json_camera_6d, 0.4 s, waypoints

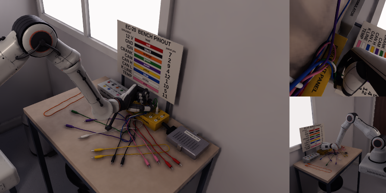R 46 43 1189, 95 20 24, -9 -57 81, 0, tips 20 55 155, 26 78 159, 9 64 89, -14 62 79, -31 60 72. Base. Camera 778, 6 -82 -57
{"arm": {"position": [0.046, 0.043, 1.189], "rotation": [-0.301, 0.794, 0.528, -0.085, -0.574, 0.814], "gripper": 0.000, "thumb": [0.020, 0.055, 0.155], "index": [0.026, 0.078, 0.159], "middle": [0.009, 0.064, 0.089], "ring": [-0.014, 0.062, 0.079], "little": [-0.031, 0.060, 0.072]}, "base": [0.000, 0.000, 0.000]}

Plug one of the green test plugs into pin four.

{"arm": {"position": [0.045, 0.047, 1.190], "rotation": [-0.301, 0.792, 0.531, -0.083, -0.576, 0.813], "gripper": 0.000, "thumb": [0.028, 0.083, 0.138], "index": [0.032, 0.050, 0.139], "middle": [0.009, 0.064, 0.089], "ring": [-0.015, 0.062, 0.078], "little": [-0.031, 0.060, 0.071]}, "base": [0.000, 0.000, 0.000]}
